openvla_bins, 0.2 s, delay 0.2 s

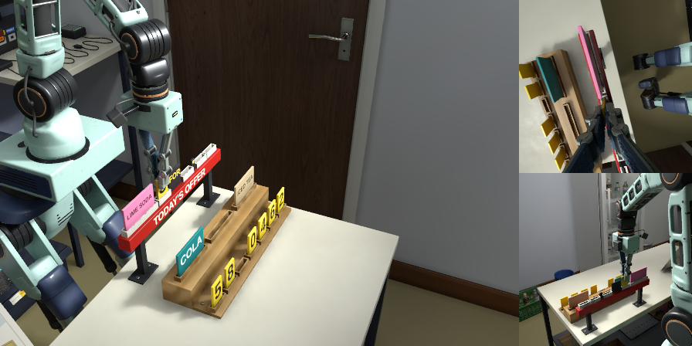R -199 9 1078, -1 84 55, -92 -23 33, 4. Camera 783, 1 -84 -55

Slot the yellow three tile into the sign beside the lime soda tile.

128 128 128 128 128 128 35
